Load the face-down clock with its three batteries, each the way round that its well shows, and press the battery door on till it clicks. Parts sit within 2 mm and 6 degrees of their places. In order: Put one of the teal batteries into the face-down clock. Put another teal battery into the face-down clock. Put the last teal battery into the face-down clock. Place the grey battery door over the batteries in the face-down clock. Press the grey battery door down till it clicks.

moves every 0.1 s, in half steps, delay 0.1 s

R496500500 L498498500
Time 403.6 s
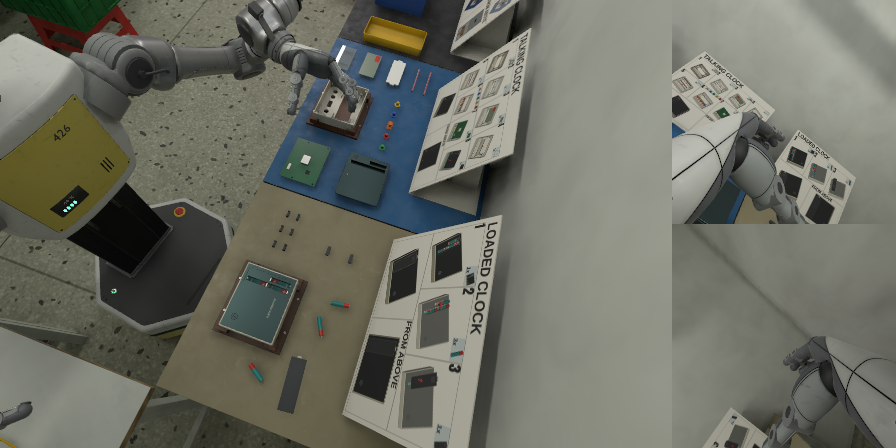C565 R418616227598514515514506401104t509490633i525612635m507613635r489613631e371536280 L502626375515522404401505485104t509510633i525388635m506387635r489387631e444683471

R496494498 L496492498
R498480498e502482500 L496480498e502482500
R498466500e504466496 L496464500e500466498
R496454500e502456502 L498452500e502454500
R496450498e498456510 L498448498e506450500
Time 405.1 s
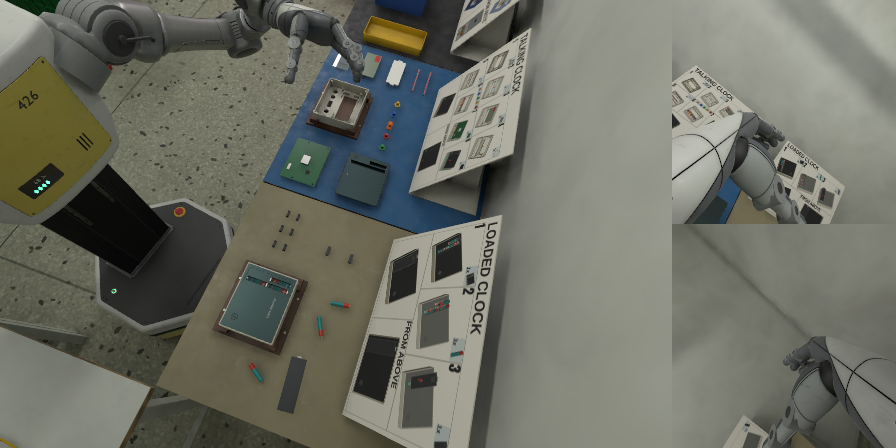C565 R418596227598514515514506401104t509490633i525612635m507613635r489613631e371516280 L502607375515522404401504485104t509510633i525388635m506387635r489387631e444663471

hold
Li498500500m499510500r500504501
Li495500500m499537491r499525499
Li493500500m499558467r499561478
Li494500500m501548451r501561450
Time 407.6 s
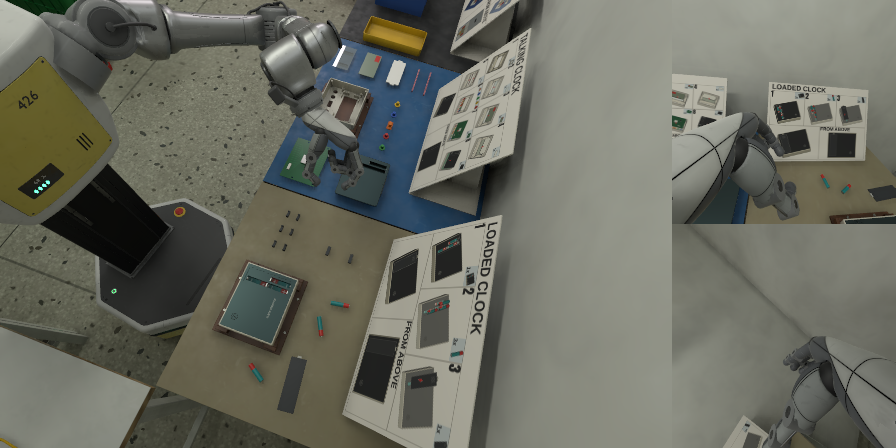C565 R418596227598514515514506401104t509490633i525612635m507613635r489613631e371515280 L508646337491577437401501515021t515476625i517424625m507453578r489456570e472644452

L507566428514514497500t499506498i499493499e523532433
L506556438512512498500t500502499i500497500
L504544450508510498500t500501500
L501526468504506498500
L499514482502502498500
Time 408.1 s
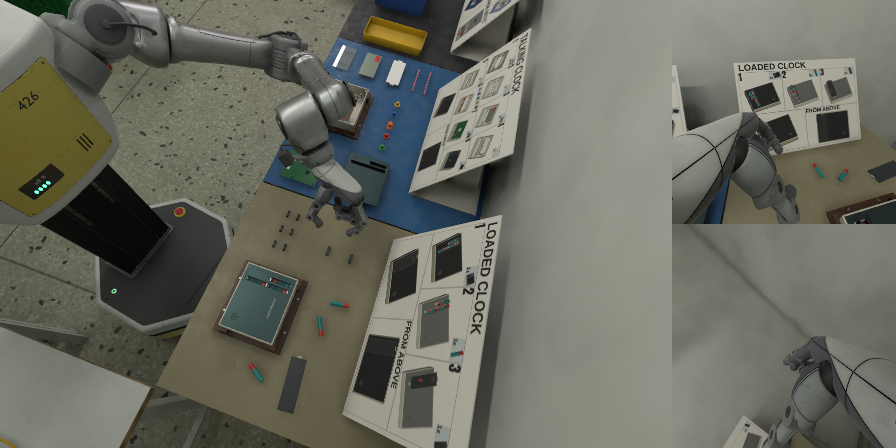C565 R418596227598514515514506401104t509490633i525612635m507613635r489613631e371516280 L510661321486584447403500526032t514483624i516416625m507453580r489456571e478650436

L500504492
L498500496
hold
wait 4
L496496500
hold
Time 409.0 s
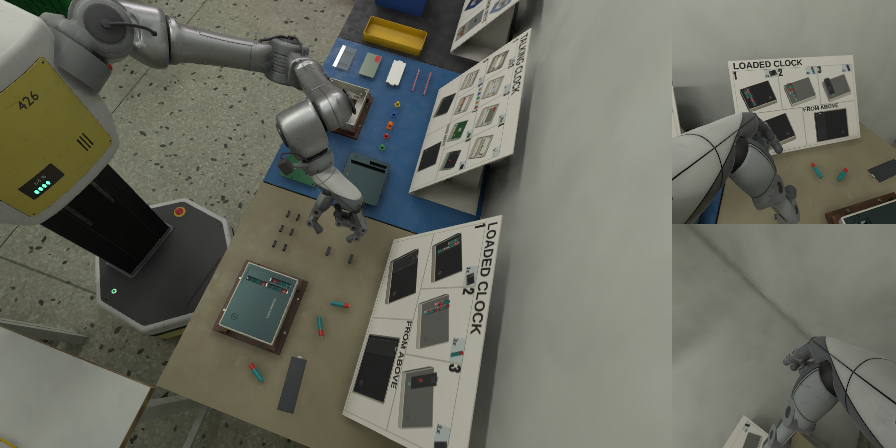C565 R418596227598514515514506401104t509490633i525612635m507613635r489613631e371516280 L510663320486584448404500526033t514483624i517416625m507453580r489456571e479651434

hold
L501518484498498500500
L509538468494494500500
L514552453494492502500
L514560445494492502500
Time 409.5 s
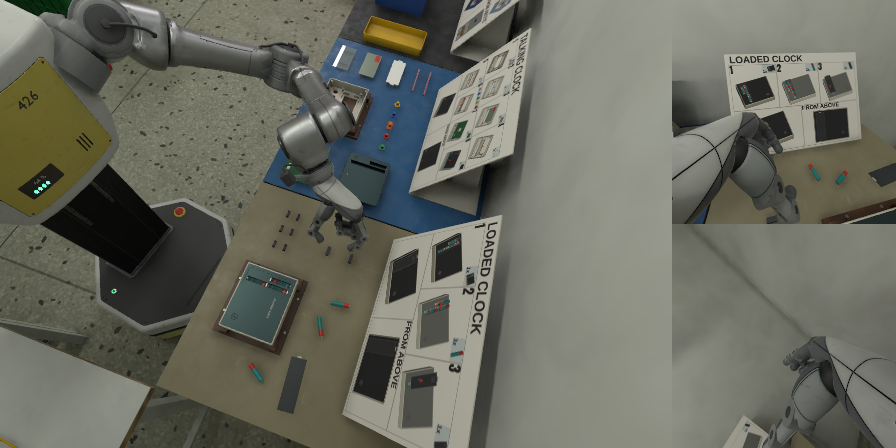C565 R418596227598514515514506401104t509490633i525612635m507613635r489613631e371516280 L512668315487583445403500524033t514483624i517416625m507453580r489456571e478654431

L514564443492492500500e486550451
L514564447492492500500e482552451
L512560453494492500500
L510552460494492498500
L507536474494494498500
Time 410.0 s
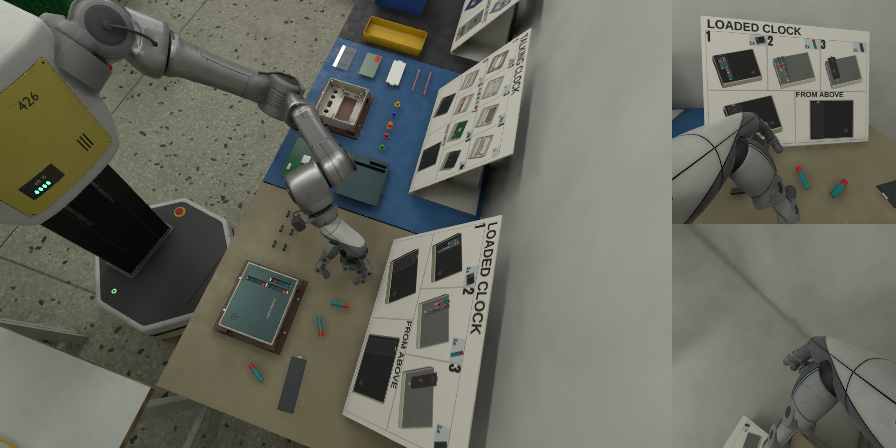C565 R418596227598514515514506401104t509490633i525612635m507613635r489613631e371516280 L516685300489579440402500517033t514483624i517416625m507453580r489456571e475666419

L501520486496496500500
L498508494
L498502500
L500500502500498498500
hold
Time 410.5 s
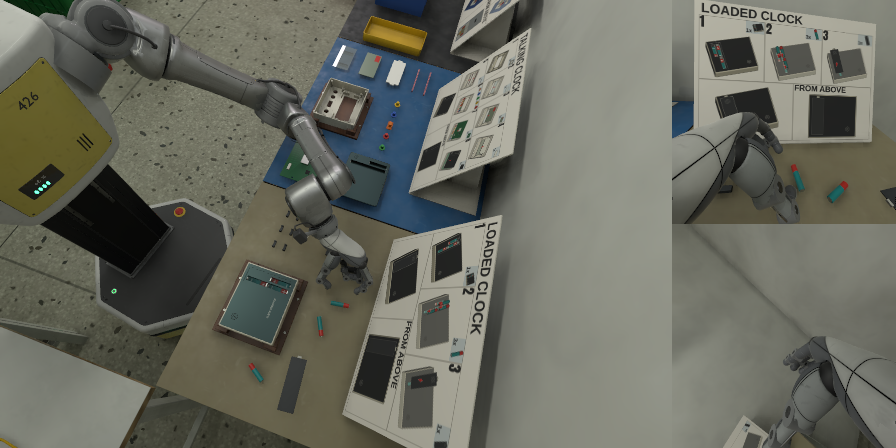C565 R417596227598514515514506401104t509490633i525612635m507613635r489613631e371516280 L517690297490578438401500515033t514483624i517416625m507453580r489456571e474669415

L498498500
hold
L498498498
L497506484508500500500
L499516470516500497500
L499528464518500497500
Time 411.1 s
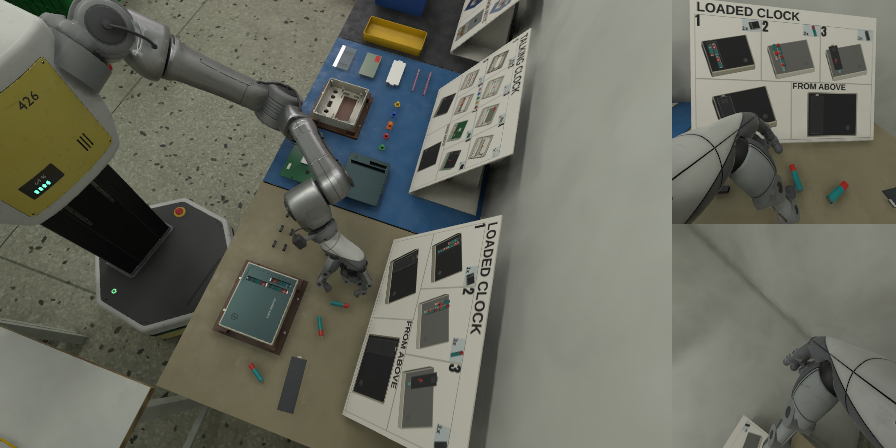C565 R417596227598514515514506401104t509490633i525612635m507613635r489613631e371516280 L517691295491580441401500515033t514483624i517416625m507453580r489456571e474669413

L499536470516500497500
L497530484
L498518496
L498510500502500500500
hold
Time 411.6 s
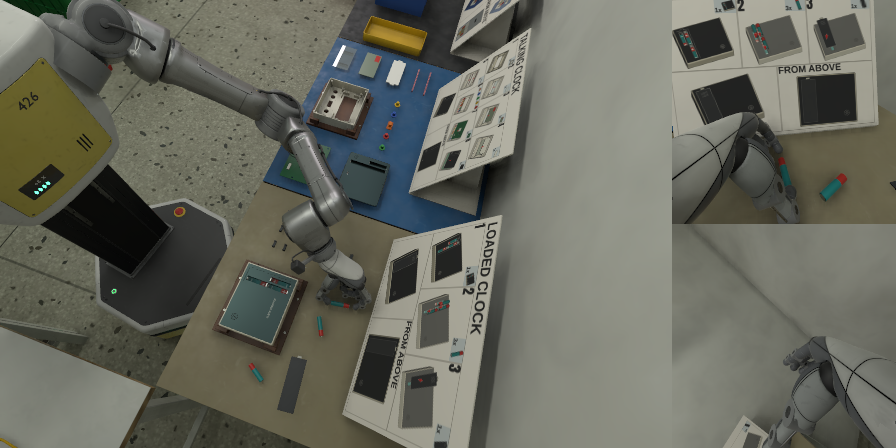C565 R417596227598514515514506401104t509490633i525612635m507613635r489613631e371516280 L517699290492585449401500515033t514483624i517416625m507453580r489456571e475668405

hold
hold
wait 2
L498508502t501496499i500503498
L498510502t501495498i500505498
Lt501495499
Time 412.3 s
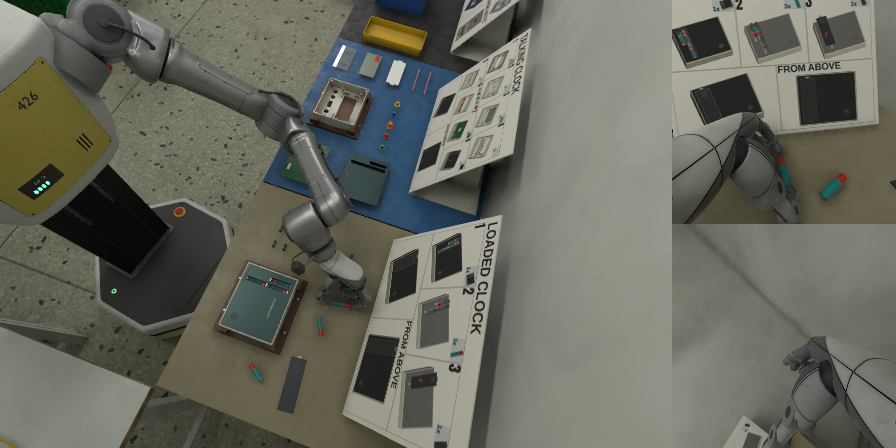C565 R417596227598514515514506401104t509490633i525612635m507613635r489613631e371516280 L517699290492586449401499515032t514483623i517416625m507453580r489456571e475668404

Li501504500
Li500505500
Lt500497500i500502500
Lt500499500i500502499m500500499
L500506502t500496500i501504499m500500496r500500497
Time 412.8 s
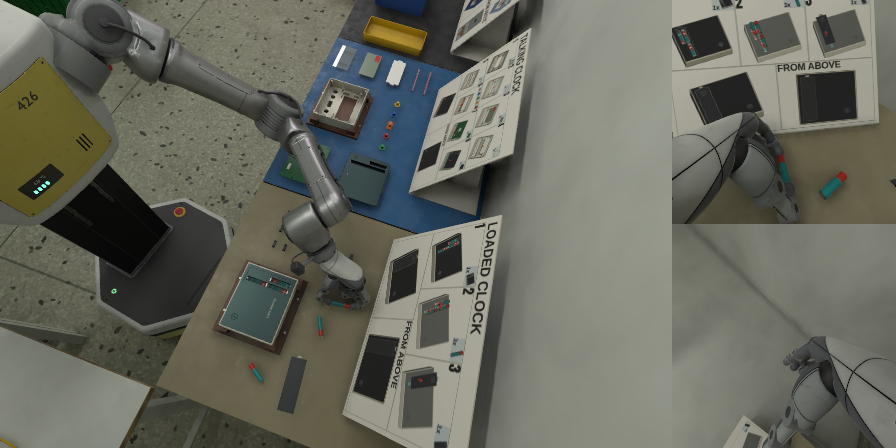C565 R417596227598514515514506401104t509490633i525612635m507613635r489613631e371516280 L517699290492586449401500515027t515480621i517422623m507453580r489456571e475668404

Lt500495500i501505499
Lt500494500m500500497r500500497
Lt500494500i500505499m500500497r500500497
L500504502t500494500m500500497r500500497
L500496502m500500497r500500497
L500490502m500500497r500499497e498502498
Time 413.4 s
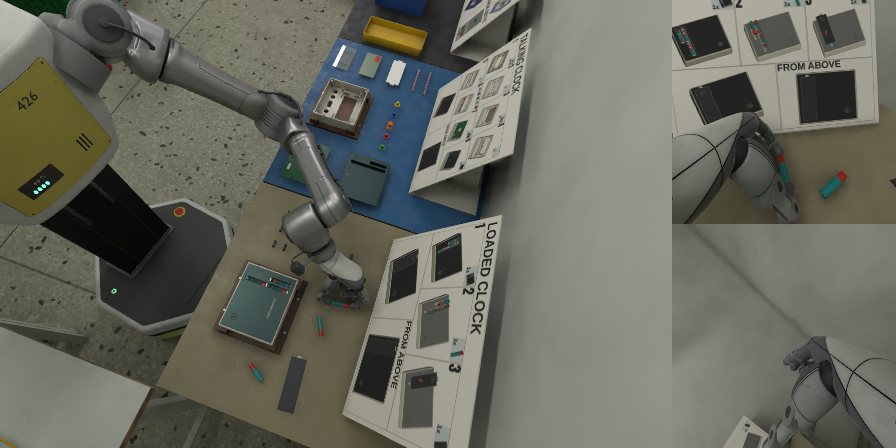C565 R417596227598514515514506401104t509490633i525612635m507613635r489613631e371516280 L517699290492586450401499515026t515480621i517423623m507453574r489456566e475668404

L500482500t501493500m500500497r500499497
L498478502
L498476502t500494499m500500497r500499498
L498480500
L498488500
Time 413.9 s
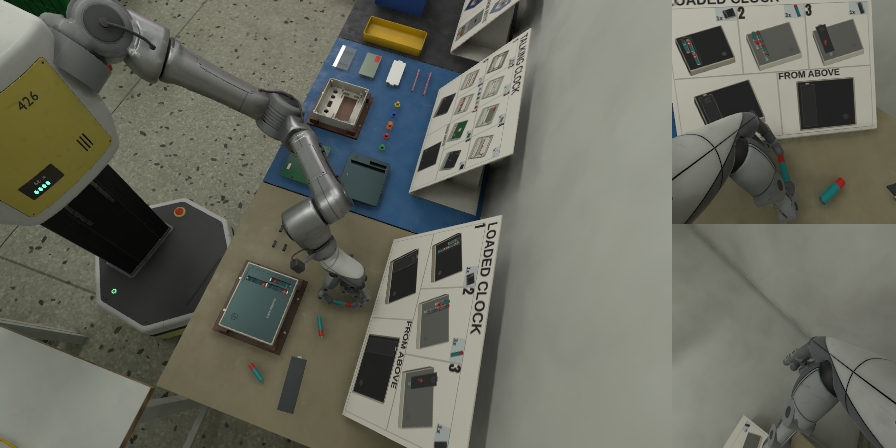C565 R417596227598514515514506401104t509490633i525612635m507613635r489613631e371515280 L517695290492586449401500515025t515479622i517422623m507452569r489455562e476667404

Lt500494499i501506498m500499499r500499499
hold
hold
L480482505500504500500
L458466508500506498500
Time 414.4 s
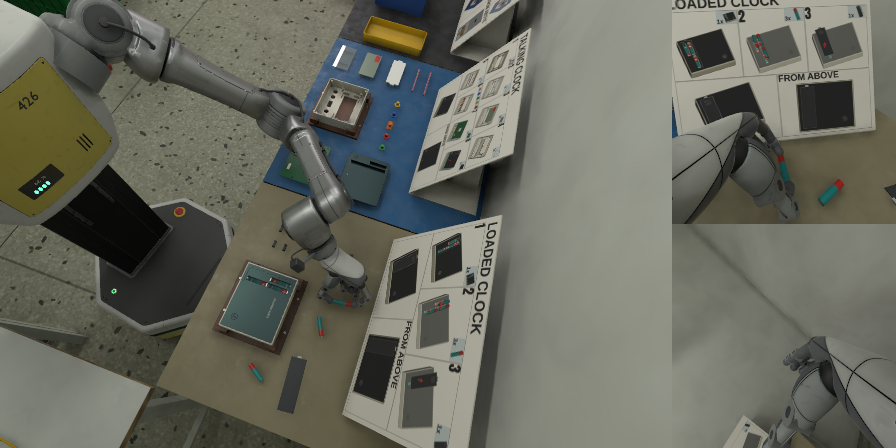C565 R418596227598514515514506401104t509490633i525612635m507613635r489613631e371515280 L517694290492586449401500515025t515478622i517422623m507452568r489454561e476667404

L442464512500506498500
L434470513500508500500e495506514
L430476513500508500500
L428480513502508500500
L426482513502508500500
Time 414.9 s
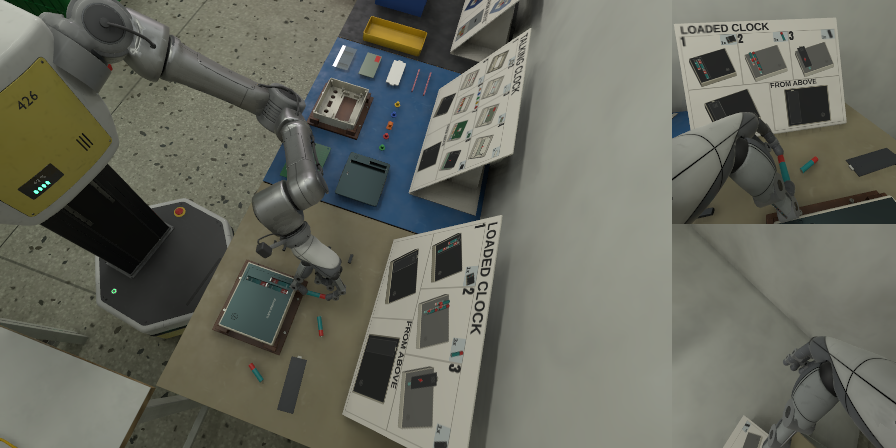C565 R417596227598514515514506401104t509490633i525612635m507613635r489613631e371515280 L500686293490586450402501521025t515478622i517422623m507451568r489454561e476667408

L426486513500508500500
L428494513500508500500e490516506
L434502513502508500500e488518504
L456508508502506500500
L478512505500504500500
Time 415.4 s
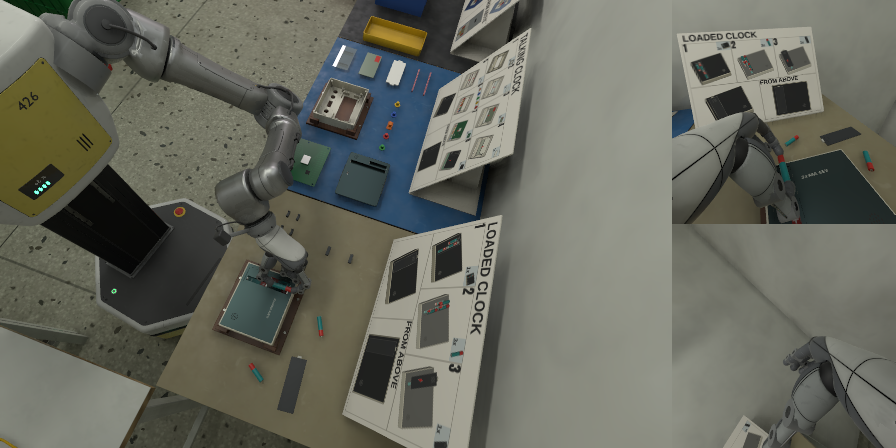C565 R417596227598514515514506401104t509490633i525612635m507613635r489613631e371516280 L482684296488586451404502528025t515478622i517422623m507451568r489454561e474670411

L490510502
hold
L498500500
hold
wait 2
L498504502502502500500
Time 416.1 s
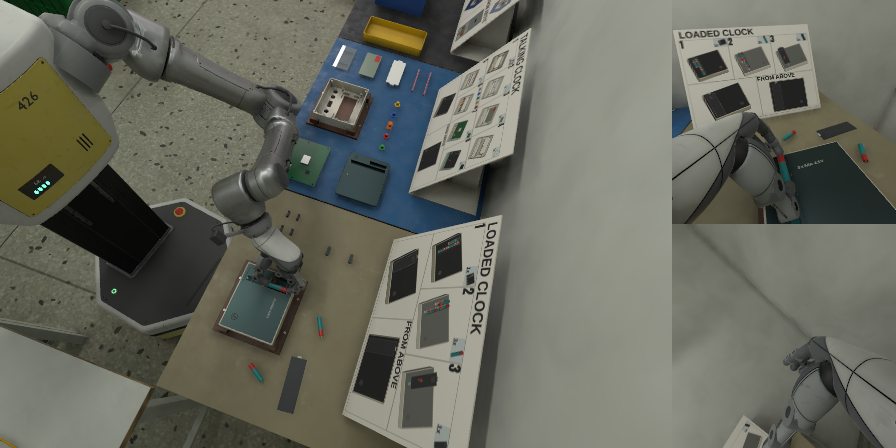C565 R417596227598514515514506401104t509490633i525612635m507613635r489613631e371516280 L480686296487586451404502529025t515478622i517422623m507451568r489454561e473671412

L496508502
L498506500
L498504500
hold
hold
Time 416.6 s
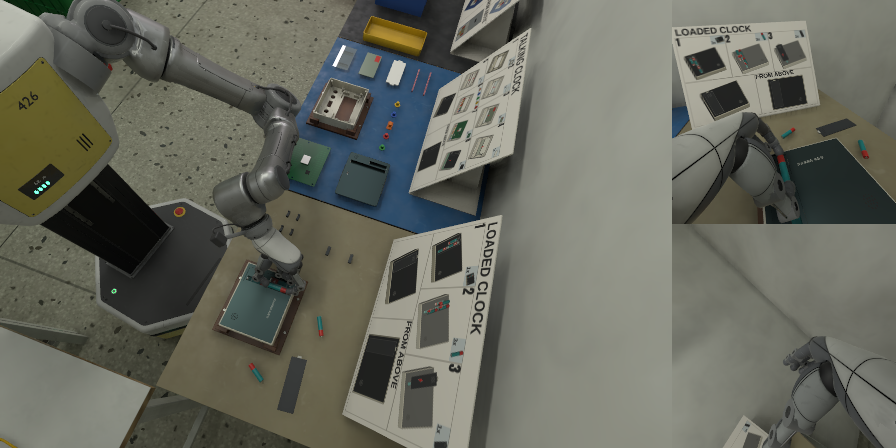C565 R417596227598514515514506401104t509490633i525612635m507613635r489613631e371516280 L480688296487587452405502530025t515478622i517422623m507451568r489454561e473671412

hold
Lt500497500i500503500
L500500502t500501500i500501500
Li500499500
L498500500
Lt500501500i500499500
Li500498500
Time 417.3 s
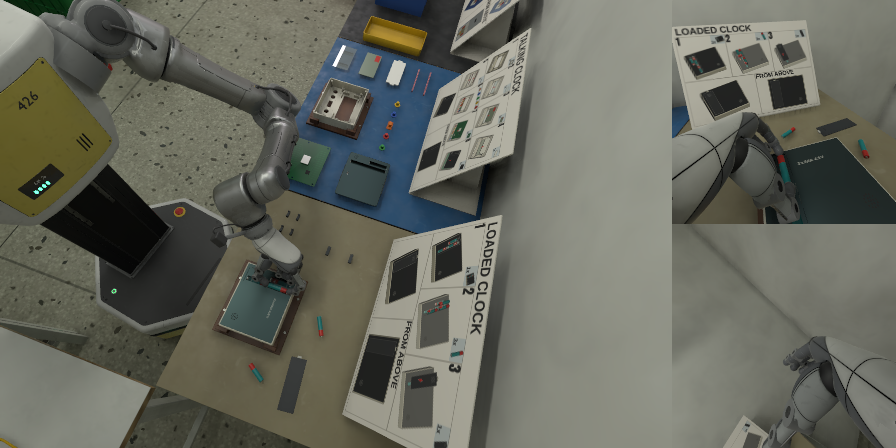C565 R417596227598514515514506401104t509490633i525612635m507613635r489613631e371516280 L480688296487587452405502530028t515480622i517421623m507451568r489454561e472671412

L498498502t500503502i500497500
L498496502i499496500
hold
L498498500498500500500t500503501i499500500
Li500501500
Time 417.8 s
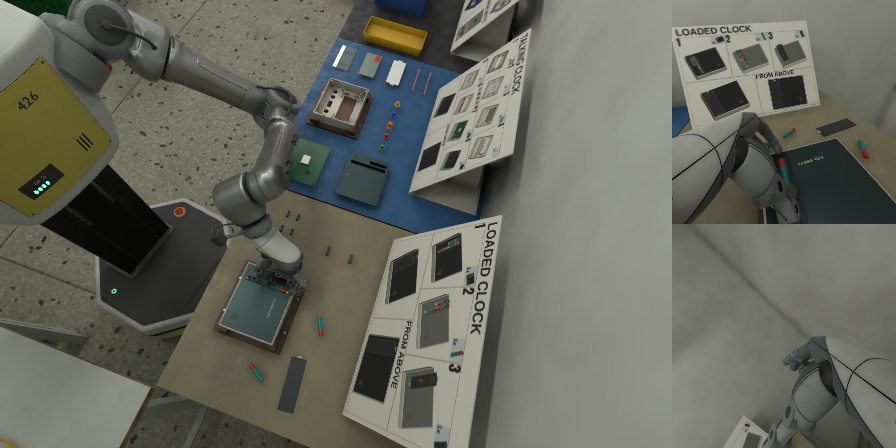C565 R417596227598514515514506401104t509490633i525612635m507613635r489613631e371516280 L480688297487587452404502530031t514482623i516417623m507451568r489454561e473671412

hold
L498498502502500500500t500502500
L490490504506500506500
L484480505508500510500t500500499i500499500m500501503r500501503
L480484505510500512500t501498498m500501507r500501506
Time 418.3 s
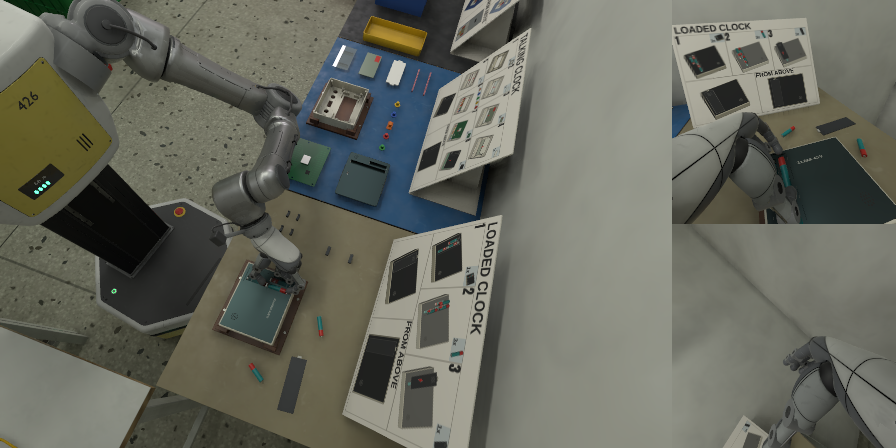C565 R418596227598514515514506401104t509490633i525612635m507613635r489613631e371516280 L479687297484587454404498529033t514484624i516418623m507452568r489454561e473670411

L480496507511500514500t501498499m500502508r500501506
L484506505m500500507r500501506
L488512504t500499500m500500505r500502505
L488514504502500500500
L488512504m500500502
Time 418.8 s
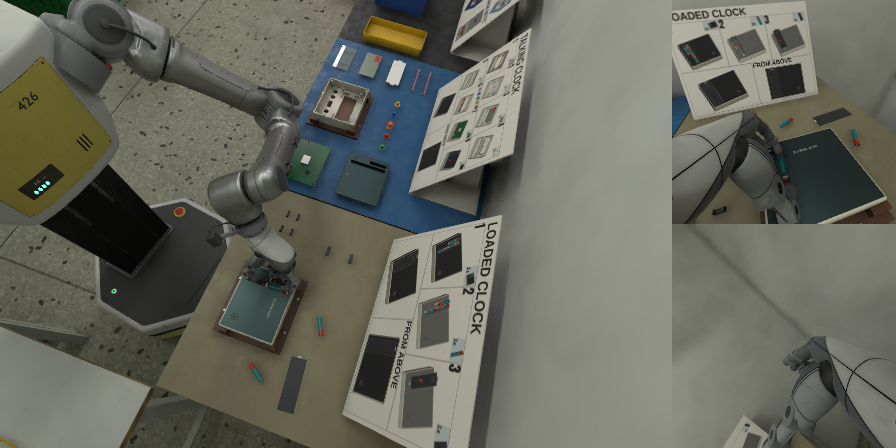C565 R417596227598514515514506401104t509490633i525612635m507613635r489613631e371516280 L475688299478588459405490529030t514482622i516417623m507453579r489456570e474669409

L492506502e492510500
L496504502i500500501
hold
hold
hold
Li499498502
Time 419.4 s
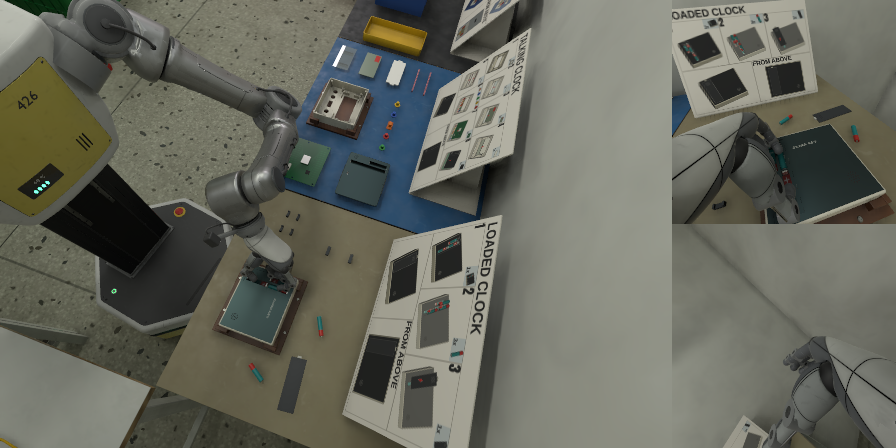C565 R417596227598514515514506401104t509490633i525612635m507613635r489613631e371515280 L474689299479589459405490529030t514482622i517418623m507453580r489457571e473670409

hold
hold
L498490500t499502502i499496503
L498478496500502502500
L499474478502512498500t500501501
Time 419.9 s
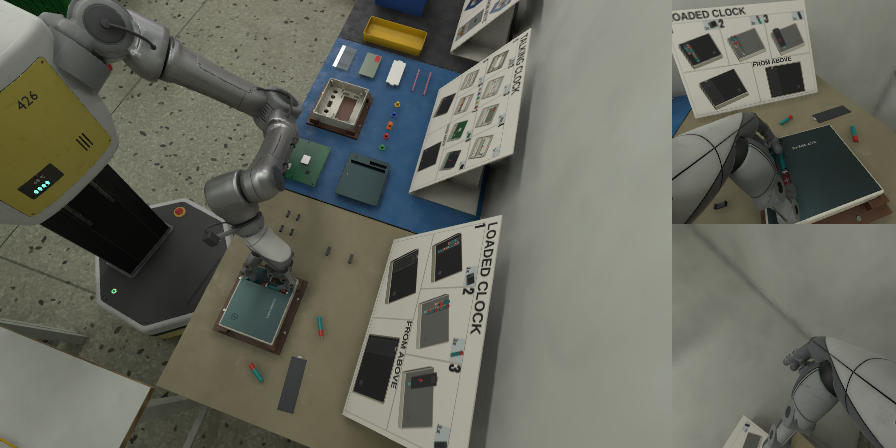C565 R417596227598514515514506401104t509490633i525612635m507613635r489613631e371516280 L474687299478589459405490529033t514483623i516415626m507453580r489457571e474670409

L498476456506522494500i501501499
L499480430508526492500e519472431
L499486414508528490500e515474417
L498492406506530490500e509474416
L498498406506530490500e503474418
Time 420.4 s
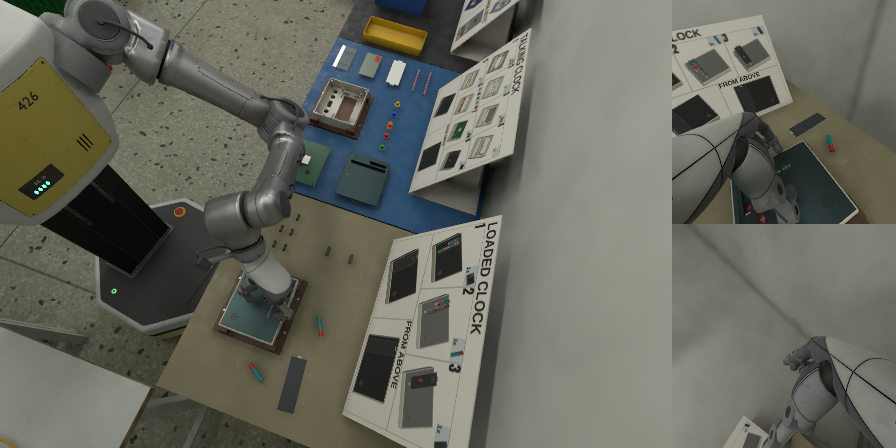C565 R418596227598514515514506401104t509490633i525612635m507613635r489613631e371516280 L474683282476592470413494549033t514483624i517416625m507453580r489457571e478663394

L498504406504528488500e497474418
L496510410504528488500e493478424
L497516424502526488500e489486436
L500522442500522490500
L501522468500514494500
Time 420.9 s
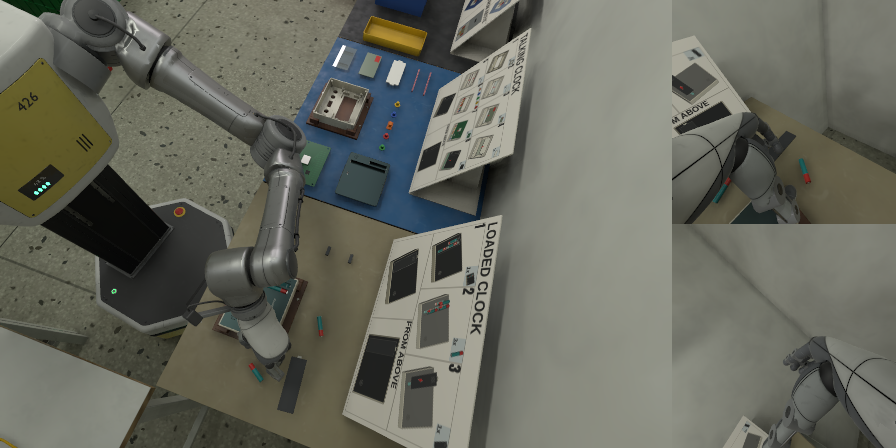C565 R417596227598514515514506401104t509490633i525612635m507613635r489613631e371516280 L473686259479596481428498570033t514483624i517416625m507453580r489457571e478656373

L500516488498508496500
L498510498
hold
hold
L500498502500500500500
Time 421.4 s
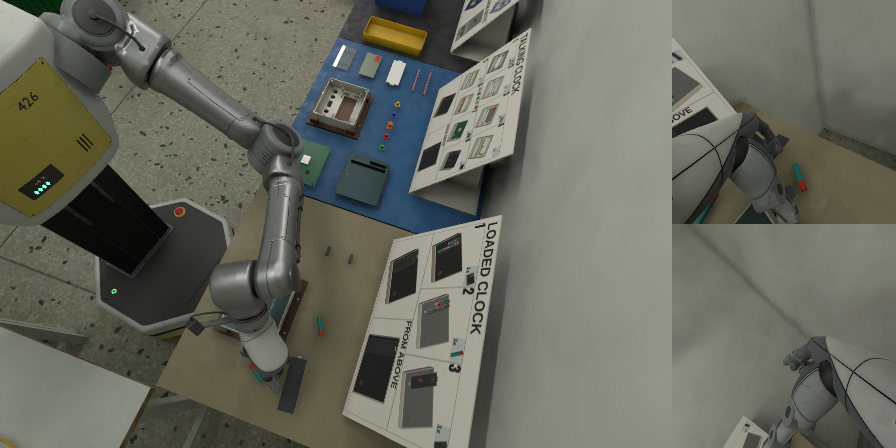C565 R417596227598514515514506401104t509490633i525612635m507613635r489613631e371516280 L473690256480596482432500574033t514483624i517416625m507453580r489457571e476656370

hold
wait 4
L500498504
hold
hold
hold
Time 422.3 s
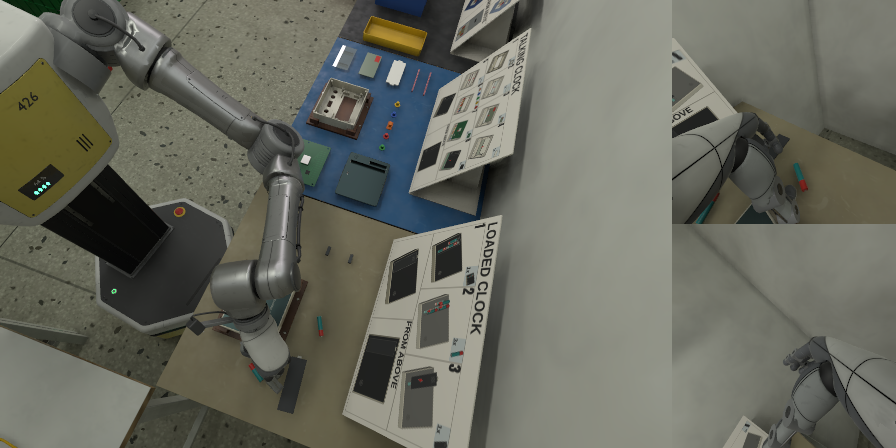C565 R417596227598514515514506401104t509490633i525612635m507613635r489613631e371516280 L474690256480596482432500574033t514483624i517416625m507453580r489457571e476656370

L492510496
L486524491
L486530491
L492530496
L494526500
L496518502e490514498
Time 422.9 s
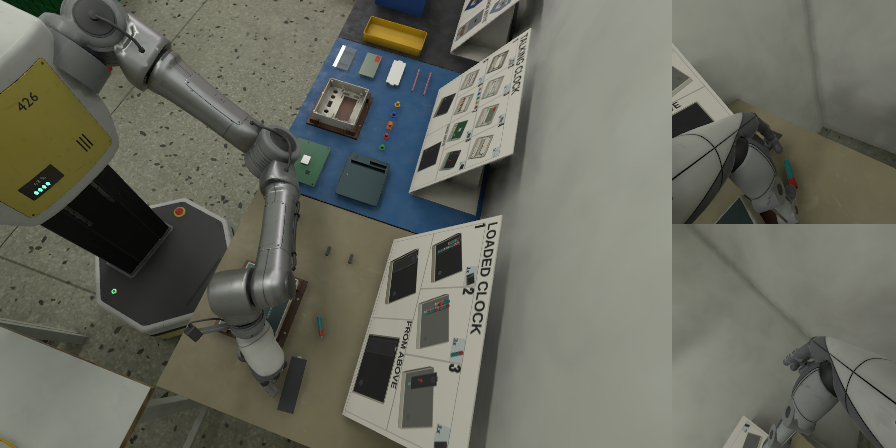C565 R417596227598514515514506401104t509490633i525612635m507613635r489613631e371516280 L471696254480596482433500574033t514483624i517416625m507453580r489457571e474659368

L498510502e492510498
L500504502e496504498
hold
hold
L498502500t500499499i500502498
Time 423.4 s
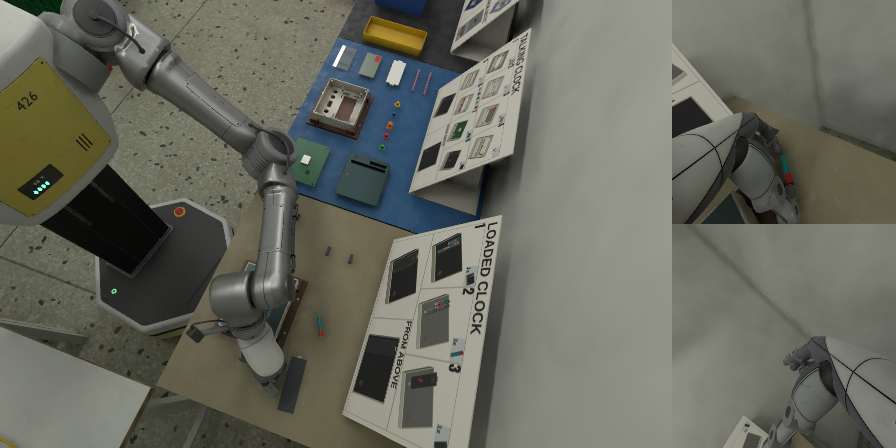C565 R417596227598514515514506401104t509490633i525612635m507613635r489613631e371515280 L471699254480596482433500574033t514483624i517416625m507453580r489457571e473661368

L498504500t501496498i500505498
Lt501496499i500505499
Lt501496500i501505500
Lt501497500i501505500
Lt500501501i500501500
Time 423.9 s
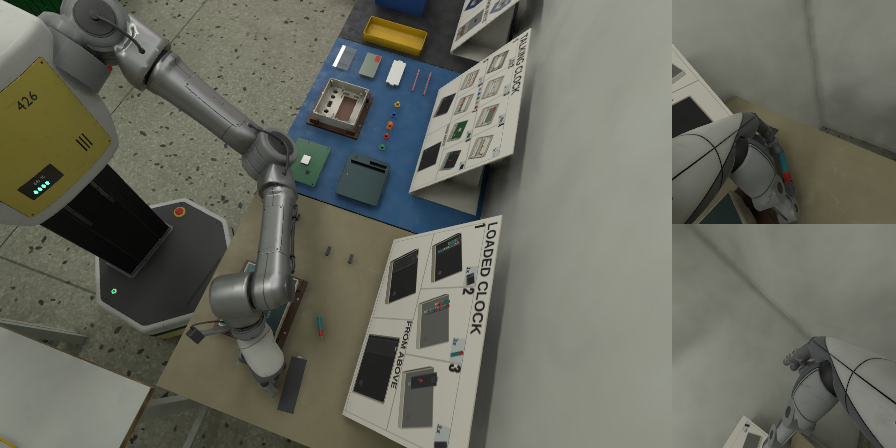C565 R417596227598514515514506401104t509490633i525612635m507613635r489613631e371515280 L471699253480596482433500574027t515480622i517421624m507453580r489457571e473661368

Lt500498500i500502499m500500499
Lt500495500i500505498m500500496r500500497
Lt500495500
Lt501493499i501506499m500500497r500500497
Lm500500497r500500497
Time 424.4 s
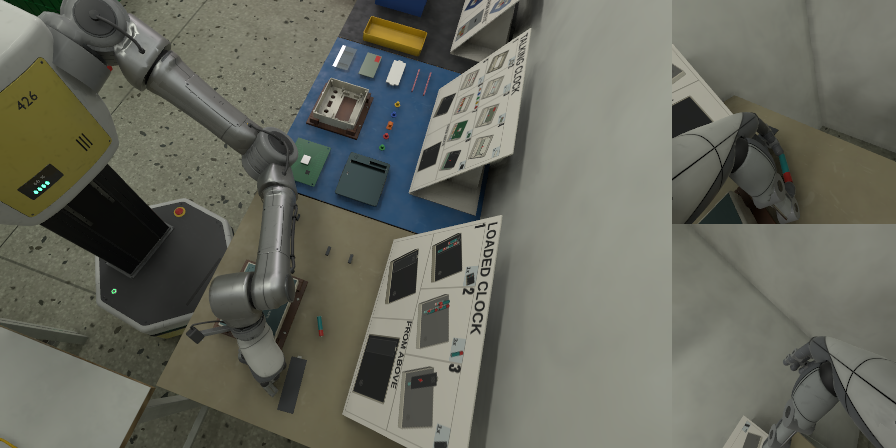C565 R417596227598514515514506401104t509490633i525612635m507613635r489613631e371515280 L471699253480596482433500574026t515480622i517423623m507453576r489457568e473661368

Lm500500497r500500497
L500492502t500494499m500500497r500500497
L500484502m500500497r500499497
L498480502
L498478502t500494499m500500497r500499497
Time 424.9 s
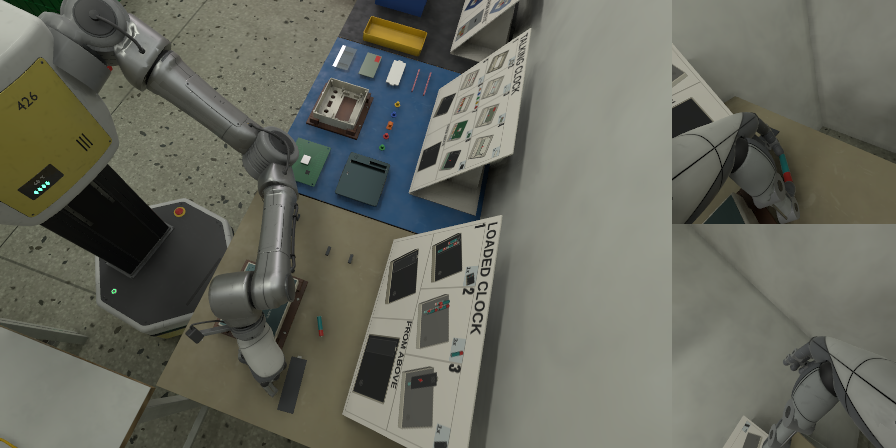C565 R417596227598514515514506401104t509490633i525612635m507613635r489613631e371515280 L471698253480596482432500574025t515479622i517423623m507453572r489456563e473660368

L498478500
L500480500m500499498r500499498
L500488502
hold
Lm500499499r500498500
